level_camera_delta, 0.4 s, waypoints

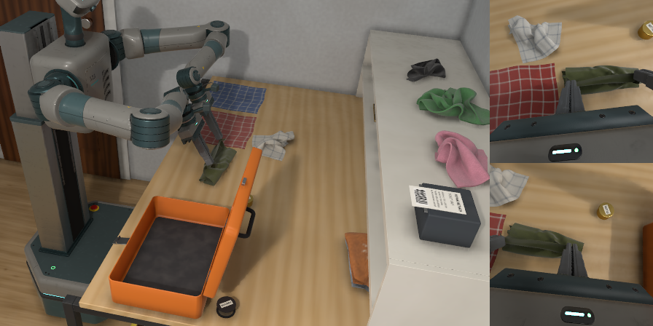R -65 992 1425, 46 88 -10, -19 -1 -98, 2. L -39 988 1593, 46 89 -8, -17 0 -98, 1. Base. Camera 1068, 4 57 82, 100 -6 0

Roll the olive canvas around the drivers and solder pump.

R500500500500500500498 L500500500500500500499 B500500500
